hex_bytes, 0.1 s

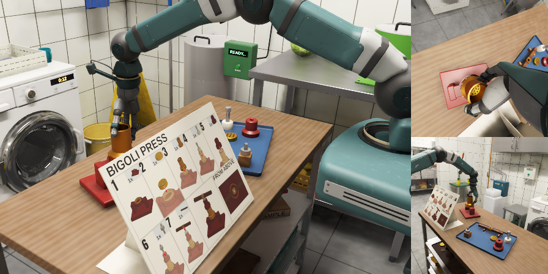R -215 463 940, -14 80 -58, 18 60 78, 67, tips 16 6 124, 21 88 125, 4 88 125. Base. Camera 617, 1 44 90, 100 -3 0

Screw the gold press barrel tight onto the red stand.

7F98008057FD8A38D5752800800800800800800800800800800800800
